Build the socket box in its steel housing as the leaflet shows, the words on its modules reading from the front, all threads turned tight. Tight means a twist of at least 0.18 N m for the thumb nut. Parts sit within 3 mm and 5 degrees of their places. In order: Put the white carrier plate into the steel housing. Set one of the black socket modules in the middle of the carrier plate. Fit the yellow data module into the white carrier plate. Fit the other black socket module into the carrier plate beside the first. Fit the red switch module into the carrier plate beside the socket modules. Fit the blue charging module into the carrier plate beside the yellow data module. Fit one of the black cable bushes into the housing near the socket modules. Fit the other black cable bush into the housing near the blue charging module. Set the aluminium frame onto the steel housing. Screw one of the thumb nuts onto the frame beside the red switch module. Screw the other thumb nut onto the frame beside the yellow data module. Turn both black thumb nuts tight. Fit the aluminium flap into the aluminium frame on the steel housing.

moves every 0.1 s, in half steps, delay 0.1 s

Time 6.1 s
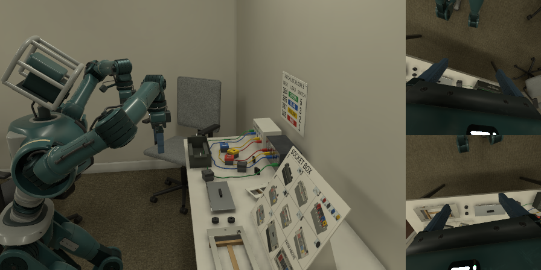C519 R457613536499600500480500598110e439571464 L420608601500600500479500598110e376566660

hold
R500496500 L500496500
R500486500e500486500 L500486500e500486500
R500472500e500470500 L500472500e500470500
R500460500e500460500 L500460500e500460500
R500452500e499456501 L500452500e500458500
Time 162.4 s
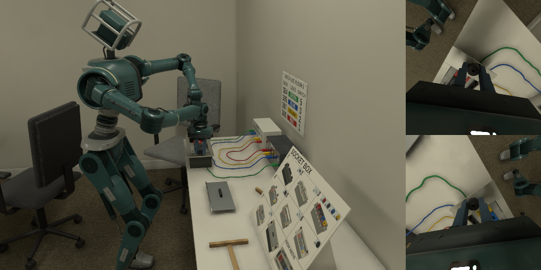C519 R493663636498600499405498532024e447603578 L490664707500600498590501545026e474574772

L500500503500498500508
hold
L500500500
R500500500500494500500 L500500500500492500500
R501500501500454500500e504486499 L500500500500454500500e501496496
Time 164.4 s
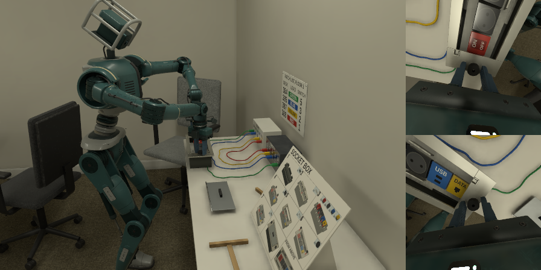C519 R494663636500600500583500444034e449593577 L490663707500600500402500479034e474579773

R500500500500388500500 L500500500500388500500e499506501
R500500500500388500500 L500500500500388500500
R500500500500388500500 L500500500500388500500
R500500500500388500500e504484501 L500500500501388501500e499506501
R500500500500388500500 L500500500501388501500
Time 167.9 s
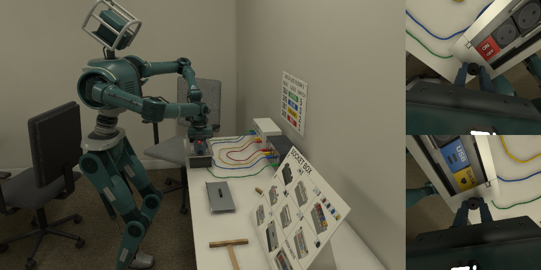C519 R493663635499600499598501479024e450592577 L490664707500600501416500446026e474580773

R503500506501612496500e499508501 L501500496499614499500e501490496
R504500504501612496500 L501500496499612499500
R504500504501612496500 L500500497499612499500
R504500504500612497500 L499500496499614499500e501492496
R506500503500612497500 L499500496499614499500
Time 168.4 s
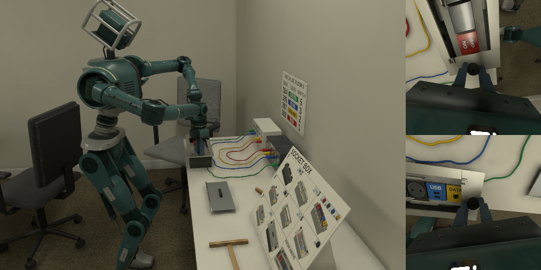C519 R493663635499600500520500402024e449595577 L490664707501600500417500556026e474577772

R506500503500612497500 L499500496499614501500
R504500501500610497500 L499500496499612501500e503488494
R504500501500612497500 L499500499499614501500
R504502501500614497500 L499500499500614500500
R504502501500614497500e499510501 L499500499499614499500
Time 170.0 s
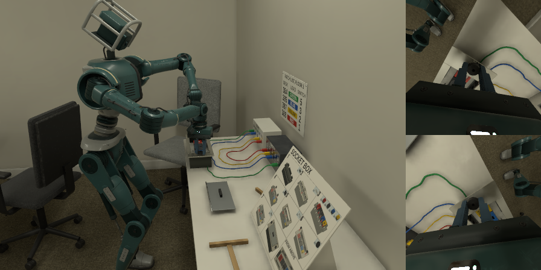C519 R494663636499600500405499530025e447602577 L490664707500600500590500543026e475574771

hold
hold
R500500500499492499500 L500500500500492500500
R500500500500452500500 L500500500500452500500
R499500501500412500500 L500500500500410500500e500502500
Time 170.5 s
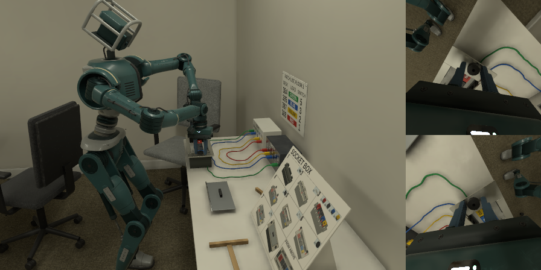C519 R494663636500600500403500524034e447602577 L490664707500600500587500549034e475574771

R500500500500392500500 L500500500500392500500
R500500500500388500500 L500500500500390500500
R500500500500388500500 L500500500499388501500e499508501
R500498500500388500500e504482499 L501500499499388501500
R500498500500388500500 L500500500500388500500
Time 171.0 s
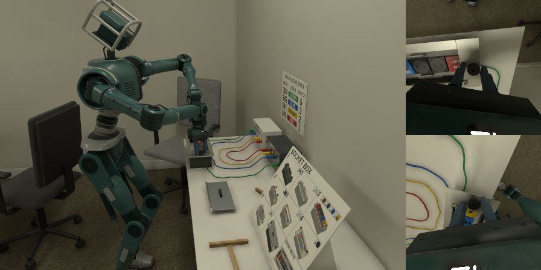C519 R494663636500600500429500430034e448598576 L490664707500600500504500600034e475575772

R500500500500388500500 L500500500500388500500
R500500500499390501500 L500500500499388501500
R500500500499388501500 L501500501499386501500e499502501
R500500500500386500500 L500500500500386500500
R500500500500388500500 L499500499500390500500
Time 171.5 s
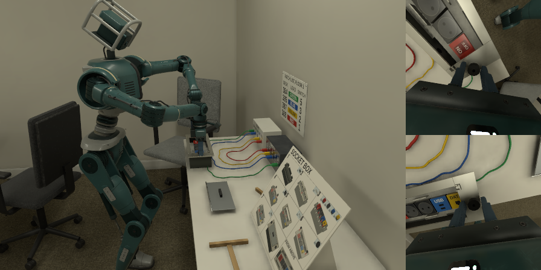C519 R494663636499600500515500401034e449595577 L490664707500600499421500561034e474577772

R499500499500388500500 L500500500500390500500
R500500500500386500500 L500500500499386501500
R501500499500386500500 L500500500499386501500e499506501
R500500500500388500500 L500500500501386501500
R500500500500390500500 L500500500501388501500
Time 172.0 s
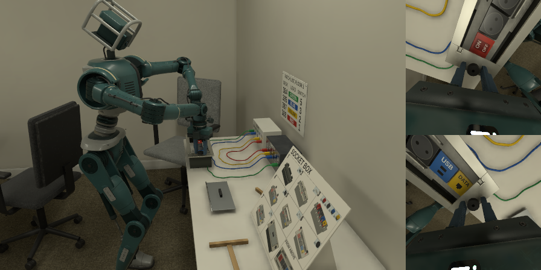C519 R494663636500600500597500475034e450592576 L490664707500600500412500452034e474579773

R500500500499386501500e504482501 L500500500500388500500
R500500500499388501500 L500500500500388500500
R501498501500388500500 L500500500500388500500e499508501
R500500500500386500500 L500500500500386500500
R500500500500388500500 L500500500500388500500
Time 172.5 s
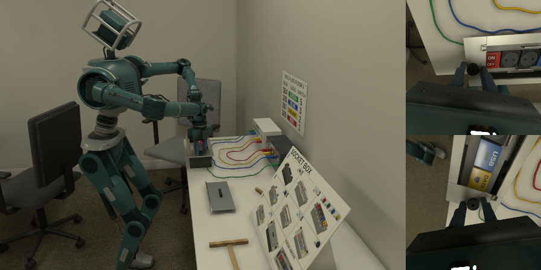C519 R494663636500600500576500564034e450590577 L490664707500600500489500401034e473582774

R500500500499390501500 L500500500499390501500e499504501
R500500500499388501500 L500500500499388501500
R500500500500386500500 L500500500500386500500
R500500500500394500500 L500500500501396501500
R500500500500434500500 L500500500500434500500
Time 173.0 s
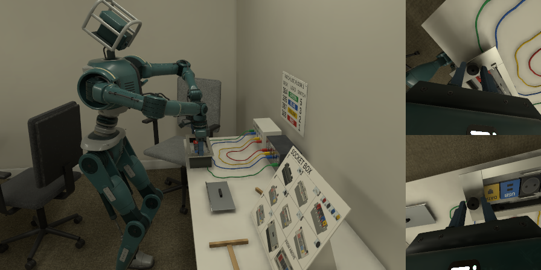C519 R494663636500600500482500598034e451588577 L490664707500600500581499441034e472584775

R500500500500478500500
R500500500 L499500499500496500500
hold
L500500500
R500500500500500500493 L500500500500502500493
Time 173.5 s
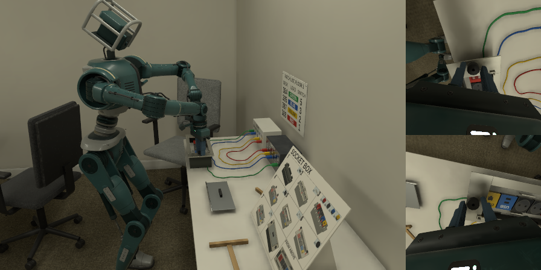C519 R494663636500600500454500589034e451588577 L490664707500600500594500467034e472585775

hold
L500500500500500500493
R500500500500500500493 L500500500500500500493
hold
R500500500500500500493 L500500500500500500493
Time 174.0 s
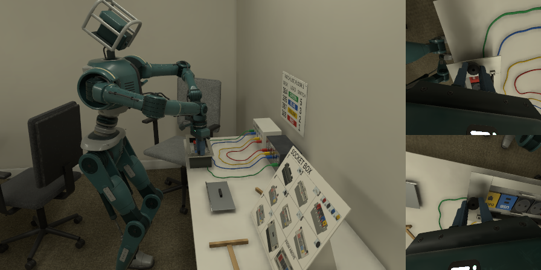C519 R494663636500600500454500589025e451588577 L490664707500600500594500467026e472585775

R500500500500508500500 L500500500500508500500
R500500500500548500493 L500500500500546500500e503488497
R500500500500590500500 L500500500500588500500
R500500500500608500500 L501500501499610499500
R500500500501612499500 L501500501499614499500
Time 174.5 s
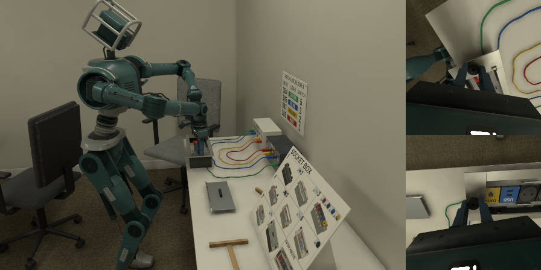C519 R494663636500600500487500599024e451588577 L490664707500600500578500437026e473583775

R500500503501612499500 L501500501499612499500e501488499
R500500503501610499500 L503500500499610499500
R500500503501612499500e500502500 L503500500499612499500
R500500503501612499500 L503500500499614499500
R500500503500612497500 L503500500499612499500e501492499
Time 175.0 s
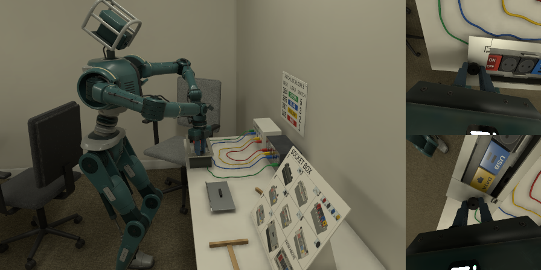C519 R494663635500600499580500560024e450590577 L490664707499600500483500401026e473581774

R501500504500614497500 L503500500499612499500
R501500504500614497500 L503500500499614499500e503488497
R503500503500612497500 L504500499497614500500
R503500503501612496500 L504500499497614500500
R503500503501612496500 L503500497497612500500e503492497
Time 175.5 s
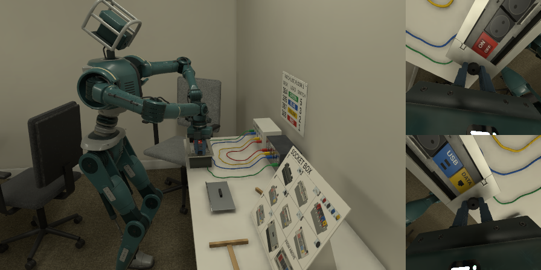C519 R493663635499600499592500460024e450592577 L490664707499600500406499466026e474579773

R503500503500612497500 L503500497499612499500
R503502503500612497500 L503500497499614499500
R504502501500614497500e500508500 L503500497497614500500e501492496
R504502501500612497500 L501500499497612500500
R504502501500614497500 L501502499499614499500
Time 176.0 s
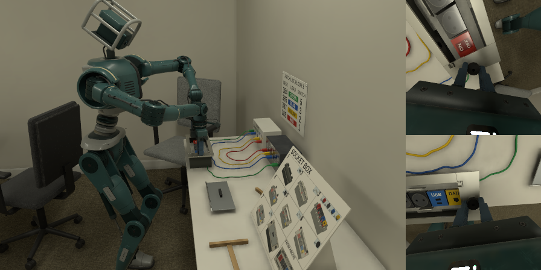C519 R493663635499600499511499401024e449595577 L490664707499600500424499565026e474577772

R504502501500614497500 L501502499499614499500e503490494
R504502501499614496500 L501502499499614499500
R503502500500612497500 L501502499499612499500
R503502500500612497500 L501502499500612500500
R503502500500614497500 L501502499500614500500
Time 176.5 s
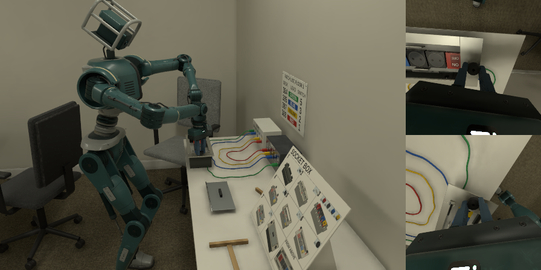C519 R493663636499600500419499441024e448598577 L490664707500600500520500598026e475575771

R503502500500610497500 L500502500499612499500e501488496
R503502500501604499500 L500502500499604499500
R501502499501566499500 L500502500500564500500
L500502500500524500500
hold
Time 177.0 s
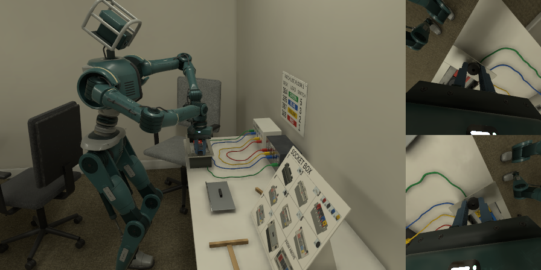C519 R494663636499600500404499529024e447602577 L490664707500600500590500544026e475573770

hold
R501502499500500500510 L500502500500498500510
L500502500500498500508
hold
hold
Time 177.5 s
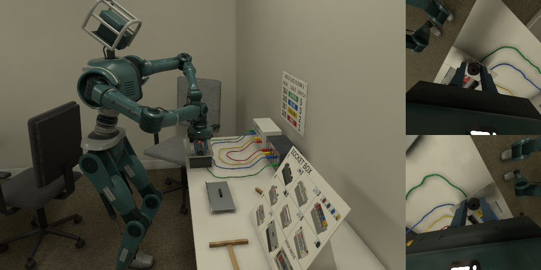C519 R494663635499600500405499530034e447602577 L490664707500600500591500543034e475574770

R499498501500492500500 L500498500500492500500
R499500501500454500500 L501498501500454500500
R501500501500412500500 L501500501500412500500
R501500501500392500500 L500500500501392501500
R500500500500386500500 L500500500500388503500e500502500
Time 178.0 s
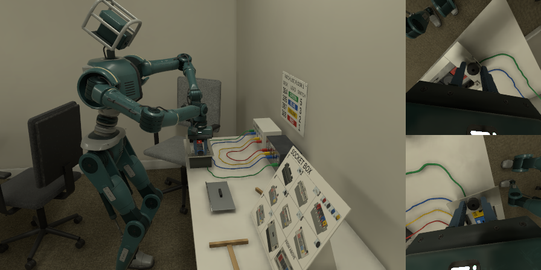C519 R494663636499600500400499497034e447601577 L490664707500600500571500570034e475575771

R500500500500388500500 L500500500500388500500
R500500500500388500500 L500500500500388500500
R500498500500388500500 L500502500500388500500
R500498500500386500500 L500500500500386500500
R500500500499388501500 L500500500500388500500e497506506
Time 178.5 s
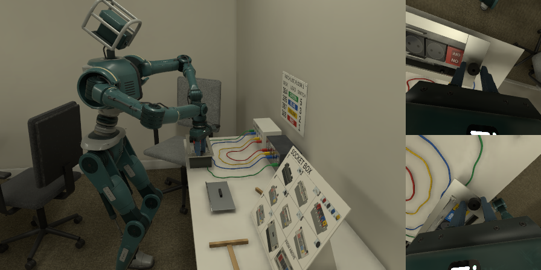C519 R494663636500600500464500407034e448597577 L490664707500600500464500593034e474577772

R500500500499388501500e506484500 L500500500500388500500
R500500500500390500500 L500500500500388500500
R500500500500388500500 L500500500500388500500
R500500500499386501500 L500500500500388500500e500506503
R500500500500388500500 L500500500501388501500
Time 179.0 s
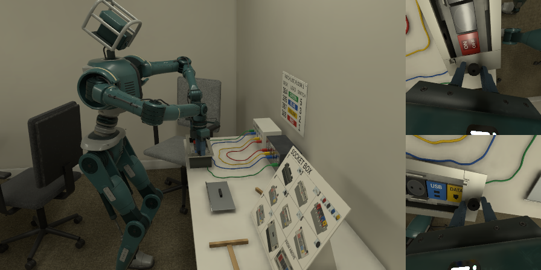C519 R494663636500600499555499417034e449594577 L490664707500600500403500524034e474579773

R501500499500388500500 L499500499500388503500
R500500500499388501500 L499500499500388500500e499508501
R500500500499388501500 L500500500500386500500
R500500500500386503500 L500500500500386500500
R500500500500386503500 L500500500501388501500e500504500
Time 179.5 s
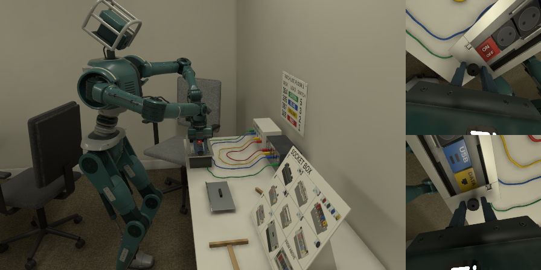C519 R494663636500600499598500517034e450591577 L490664707500600500439499420034e473582774

R500500500500388500500 L500500500500390500500
R500500500500388500500 L500500500500388500500
R500500500499390501500 L500500500501388501500
R501500501499388501500 L500500500501388501500e500504500
R500500500500388500500 L500502500500388500500
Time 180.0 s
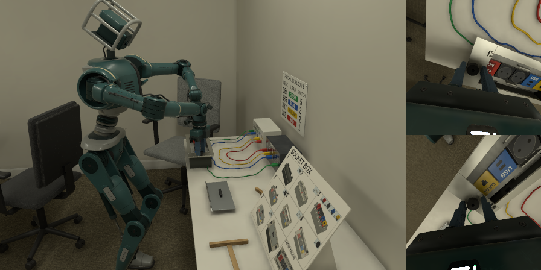C519 R494663636500600499534501594034e451589577 L490664707500600500539500408034e473583774

R500500500500388500500 L500500500500388500500
R500500500499396501500 L499500501501396501500
R500500500499434501500 L500500500500434500500
R500500500500476500500 L500500500500476500500
hold
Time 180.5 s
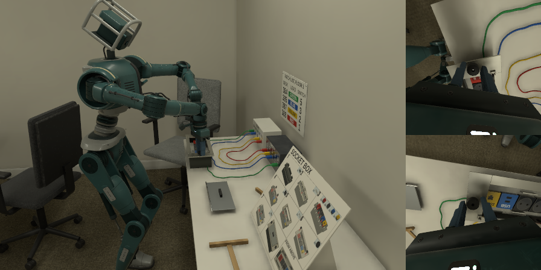C519 R494663636500600499454501589034e451588577 L490664707500600500594500465034e472586775

hold
R500500500500500500493 L501500499500500500493
hold
R500500500500500500493 L500500500500500500493
R500500500500500500493 L501500499500500500493
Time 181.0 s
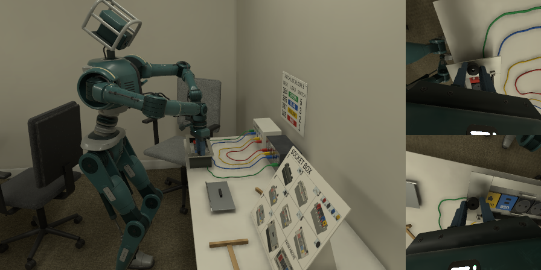C519 R494663636500600500453500588027e451588577 L490664707500600500594500466027e472586775

hold
R500500500500500500493 L501500499499500499493
R500500500500508500500 L503500500499508499500e501492499
R500500500500548500493 L503500500499548499500e503486497
R500500500500590500500 L503500500499590499500
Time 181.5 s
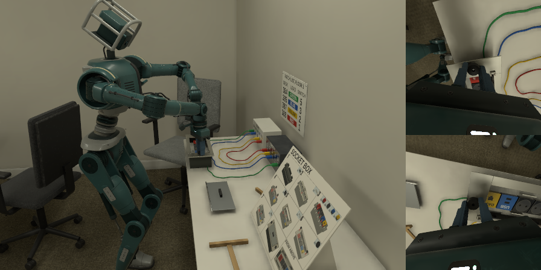C519 R494663636500600500460501592024e451588577 L490664707500600500591500460026e472584775

R500500500500608500500e499502499 L503500500499608499500
R500500500500612500500 L503500500499612499500
R500500500501612499500 L504500499500614497500
R500500500501612499500 L504500499499614499500e504490493
R501502501501612499500 L504500499499614499500
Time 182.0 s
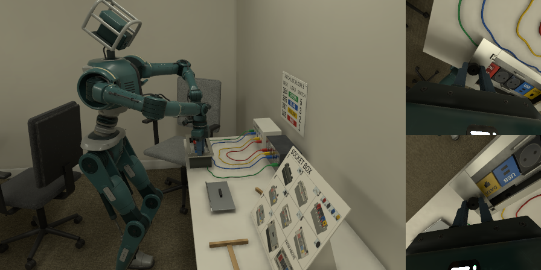C519 R494663635500600499556501583024e451590577 L490664707499600500515501401026e473582774

R501502501501614499500 L504500499497614497500
R501502501501614499500 L504500496497614497500e501492499
R501502501500612497500 L504500496497614497500
R501502501500612497500 L504500496499614499500
R503502503500612497500e499504499 L504500496499614499500e503488494
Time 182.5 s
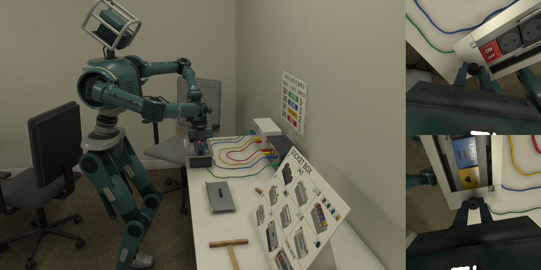C519 R493663635499600499600501502024e450592577 L490664707500600501428500430026e474581773

R503502503500612497500 L503500494497614500500
R503502503500612497500 L503500494497612500500
R504502501500614497500 L503500494497616500500e503492497
R504502501500612497500 L501500496497614500500
R503502500500612497500 L501500496497612500500
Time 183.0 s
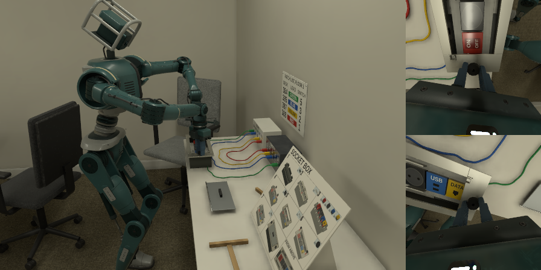C519 R493663635498600500551501414024e449594577 L490664707500600501404500528026e474578772

R503502500500612497500e497508497 L501500496497614500500e501490496
R503502500500612497500 L501500496499614499500
R503502500500612497500 L500500497499614499500
R503502500499614499500 L500500497497616500500
R503502500499612499500 L500500497497614500500e501490496
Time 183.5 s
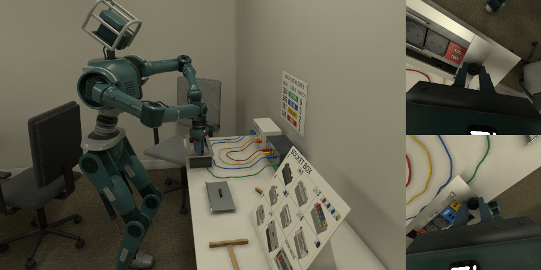C519 R493663636499600501441500419024e448597576 L490664707500600500487500599026e475576772

R503502500499612499500 L500500497499612499500
R501502499499612499500 L500500497499612499500
R501502499499612499500 L500500497499612499500
R501502499499604499500 L500502500499604499500e501492496
R501502499499566499500 L500500500499566501500
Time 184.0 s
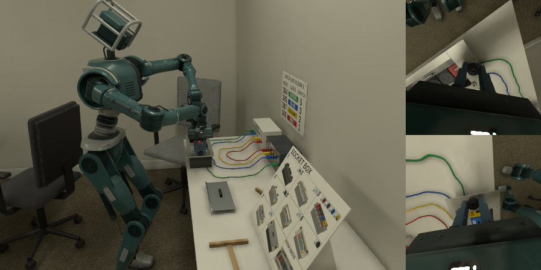C519 R493663636500600500401500510024e447602577 L490664707500600500579500561026e475574771

L500500500500526500500
hold
hold
R500502500499500499510 L500500500500500500510
L500500500500500500508
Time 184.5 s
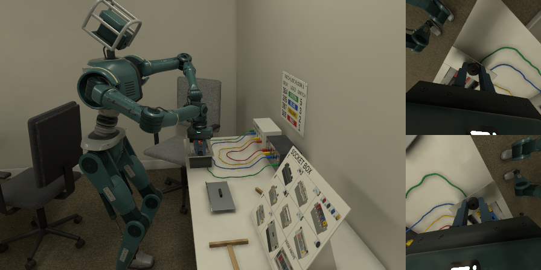C519 R494663636500600500404500530024e447602577 L490664707500600500590500543026e475574771

hold
R500500500
R500500500500492500500 L500500500500492500500
R500500500500452500500 L500500500500452500500
R501498499501410501500 L501502499500410500500
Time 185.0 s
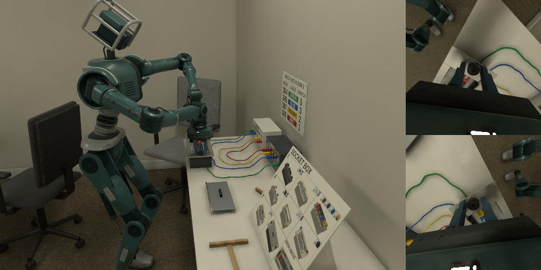C519 R494664636500600500403500523034e447602577 L490664707500600500587500549034e475574771

R501498499501392501500 L500502500500392500500
R501500499500390500500 L500500500499388501500e499504501
R500500500499388501500 L500500500499386501500
R500500500499388501500 L500498500501388501500
R500500500500388500500e504480499 L500500500501388501500
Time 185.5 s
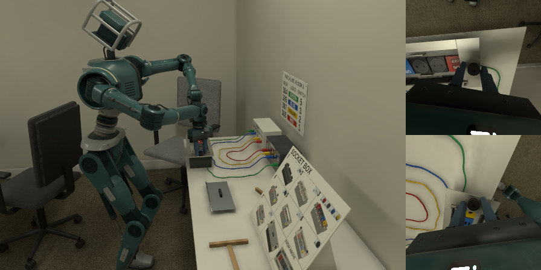C519 R494664636499600500422499438034e448599577 L490664707500600499514501599034e475575772

R500500500500388500500 L500500500500388500500
R500498500500386500500 L500500500500388500500
R499500501500388500500 L500500500500388500500e500502500
R500500500500388500500 L501500499500386500500
R501500499500386500500 L500500500499386501500
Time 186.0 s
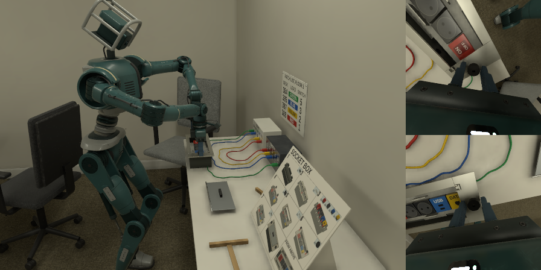C519 R494664636500600500516500401034e449595577 L490664707500600500421500561034e474577772

R500500500499388501500 L499500501499390501500
R500500500499388501500 L500500500501388501500e500508500
R500500500501388501500 L501500499501388501500
R500500500501388501500 L500500500500388500500
R500500500500386500500 L500500500500386500500e499506501
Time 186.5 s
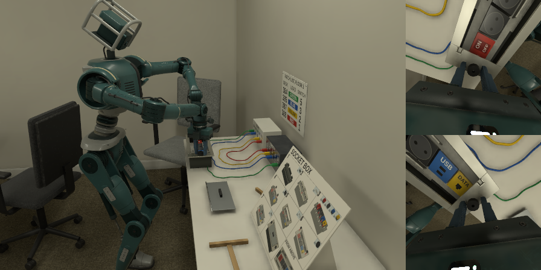C519 R494664636500600500594500465034e450592577 L490664707500600500408500462034e474580773

R501500501500388500500 L500500500500388500500
R500500500499388501500 L500500500500388500500
R500500500499388501500 L499500501501388501500e499508501
R500500500500386500500 L500500500500386503500
R500500500500386500500 L500500500500386500500
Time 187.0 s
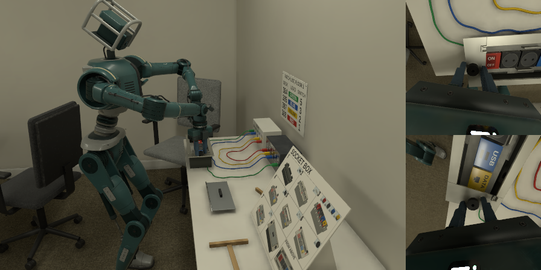C519 R494664636500600499576501565034e450590577 L490664707500600500488500401034e473582774

R500500500499388501500 L500500500500386500500e499504501
R500498500499388501500 L500500500500388500500
R500500500500388500500 L500500500501390501500
R500500500501396501500 L500502500500396503500
R500500500500436500500 L501500499500434500500
